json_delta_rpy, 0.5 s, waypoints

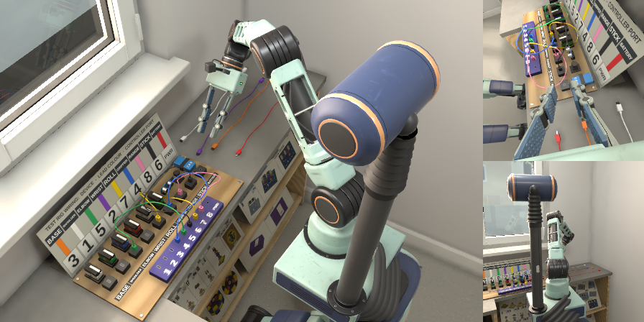R 491 -80 143, -7 67 -74, 100 9 0, 29. Base. Camera -216 727 1187, 40 -54 -74, -81 -59 0

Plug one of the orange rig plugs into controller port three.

{"arm": {"position": {"x": 27.2, "y": -67.3, "z": -84.6}, "rotation": {"roll": 16.9, "pitch": 1.2, "yaw": -0.8}}, "base": {"forward": -0.1, "left": -0.1, "turn_left": 0.0}}
